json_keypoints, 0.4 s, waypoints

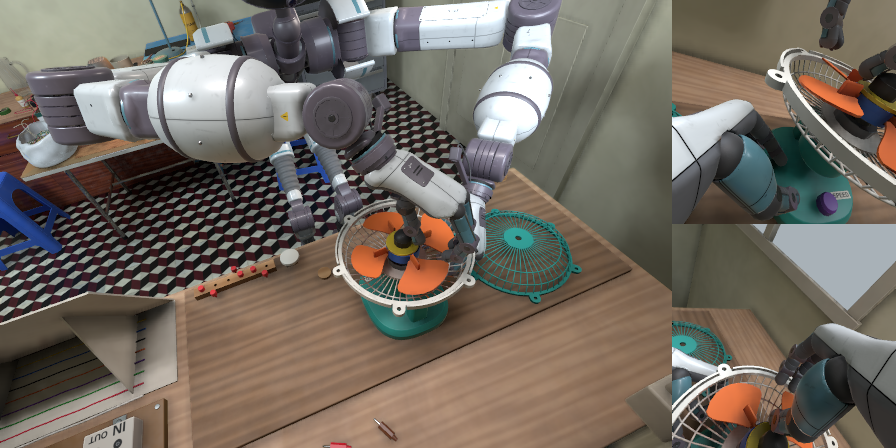R 858 33 1023, 8 6 -99, 82 56 11, 34, tips 22 33 153, 34 87 155, 9 87 155. L 795 68 859, -9 -80 -60, -99 1 14, 19, tips 21 -30 153, 22 -85 155, 9 -54 93. Base. Camera 1143 -180 1454, -67 14 -73, 35 93 -13
{"right": {"points": [848.0, 25.3, 1142.4, 836.0, 18.1, 1020.2, 880.1, 48.2, 1025.9], "thumb": [21.6, 33.0, 153.1], "index": [33.6, 87.0, 154.7], "middle": [9.0, 87.3, 154.7]}, "left": {"points": [806.1, 164.1, 930.7, 775.5, 68.6, 861.9, 814.1, 68.3, 856.3], "thumb": [21.4, -30.2, 153.4], "index": [22.4, -85.2, 155.1], "middle": [8.9, -53.9, 92.8]}, "base": [0.0, 0.0, 0.000]}

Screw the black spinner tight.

{"right": {"points": [857.0, 5.6, 1138.6, 841.9, -3.8, 1016.1, 891.9, 30.5, 1022.5], "thumb": [18.2, 25.5, 153.3], "middle": [8.9, 87.0, 154.6]}, "left": {"points": [808.9, 164.1, 918.2, 772.2, 69.4, 849.8, 819.8, 69.3, 841.4], "thumb": [21.6, -30.1, 153.1], "index": [16.5, -103.6, 155.8], "middle": [8.0, -53.9, 92.1]}, "base": [0.0, 0.1, 0.000]}
